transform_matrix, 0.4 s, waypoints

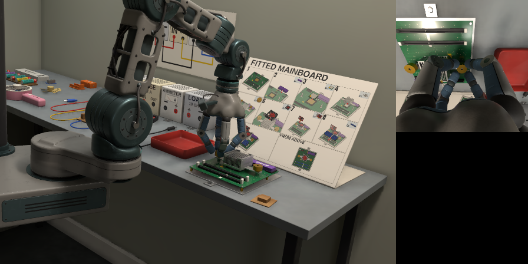R 469 -72 54, 0 1 -100, 42 91 0, 24, tips 0 -21 158, 22 0 157, 0 22 158, -22 0 157. Base. Camera -235 -1089 469, 50 81 -29, 86 -50 9
matrix: -0.906 0.424 0.000 0.469 0.424 0.906 0.005 -0.072 0.002 0.005 -1.000 0.054; gripper: 0.024; thumb: 0.000 -0.021 0.158; index: 0.022 0.000 0.157; middle: 0.000 0.022 0.158; ring: -0.022 0.000 0.157
base: 0.000 0.000 0.000

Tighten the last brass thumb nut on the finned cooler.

matrix: -0.904 0.428 0.002 0.470 0.428 0.904 0.006 -0.072 0.001 0.006 -1.000 0.054; gripper: 0.003; thumb: 0.000 -0.007 0.151; index: 0.003 0.000 0.148; middle: 0.000 0.001 0.147; ring: -0.002 0.000 0.148
